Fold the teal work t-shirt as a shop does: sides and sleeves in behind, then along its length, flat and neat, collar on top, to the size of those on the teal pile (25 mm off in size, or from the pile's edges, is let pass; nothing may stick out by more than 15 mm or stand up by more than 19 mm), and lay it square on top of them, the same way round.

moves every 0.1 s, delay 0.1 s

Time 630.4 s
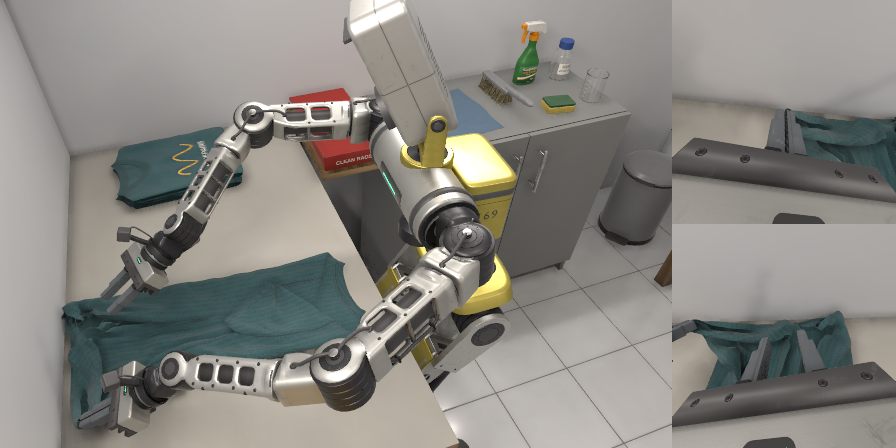C543 R387715422431556455446500584037e454660508 L388726361414548483480500598002e502678356

R547486516507502489500e504468518
R549489516508502488506e506470515
R550492515508502488500e506475512
R551494514507502488506e506479510
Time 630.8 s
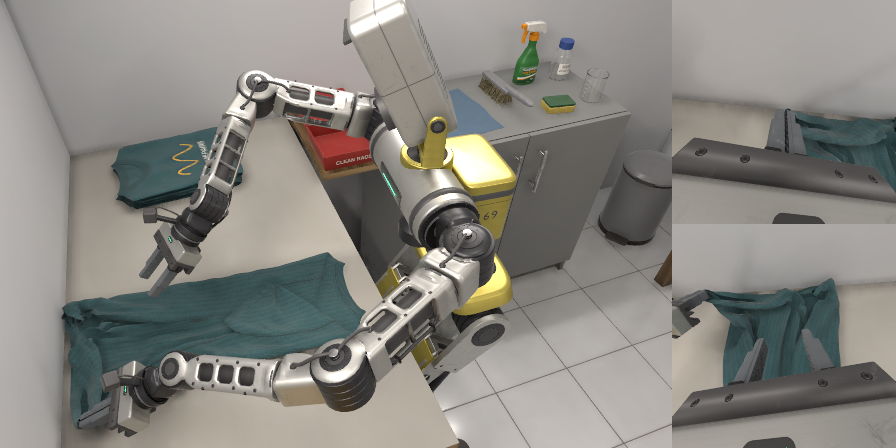C543 R408710429440571464448500586049e457647516 L388725361414548483480500598002e502678356

R552496514507503487500e506482507
R552497514507503487506e506484504
R552499513507503488500e506485501
R552500512507504488506e505487498
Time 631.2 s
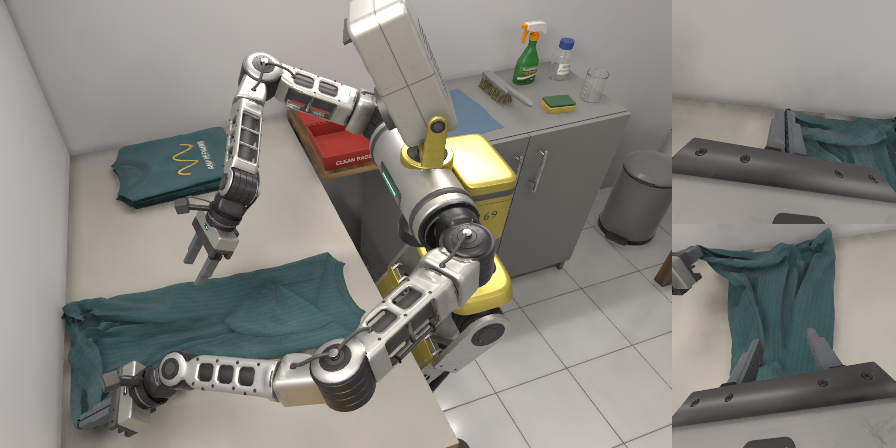C543 R431708436453584474452500588061e459639518 L388725361414548483480500598002e502678356

R553502511507504487500e504490496
R554504511506504487506e504492494
R554506510506505487500
R554507510506505487505
